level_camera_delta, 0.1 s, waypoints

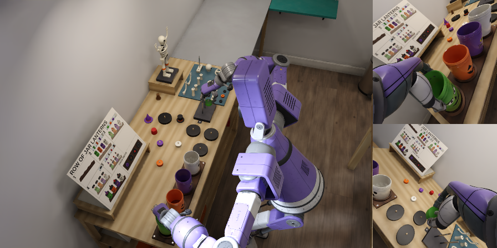R 47 1248 1186, 0 100 0, -100 0 2, 18, tips 15 24 124, 15 69 125, 6 45 63, -10 43 56. L -174 1417 618, 0 100 0, 58 0 -81, 73, tips 16 -4 125, 21 -92 126, 4 -93 125, -12 -89 122. Base. Camera 1552, -4 77 64, 100 6 0

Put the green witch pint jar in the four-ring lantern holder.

R501500500500501500485t501513497i502487497m500500501r500500500 L500504500499500501486t501469497i499519500m501512499r500500500 B500500500
